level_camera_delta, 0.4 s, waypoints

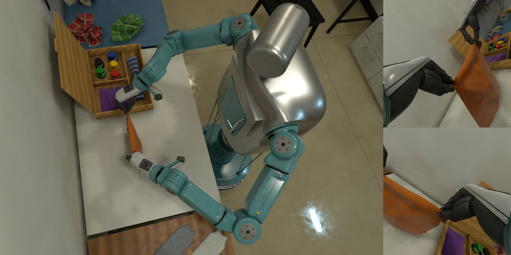R -140 1019 465, -7 97 -21, -96 -12 -24, 0, tips 15 40 125, 23 48 125, 5 48 126. L -89 1026 263, -34 90 26, 82 42 -39, 0, tips 13 -38 125, 23 -47 125, 5 -50 126. Base. Camera 1275, 11 92 36, 99 -12 0

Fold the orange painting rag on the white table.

R526524506502500497500t503523490i497488495m500492496 L525527506499502501500t504476491i496513494m500508496 B500500500
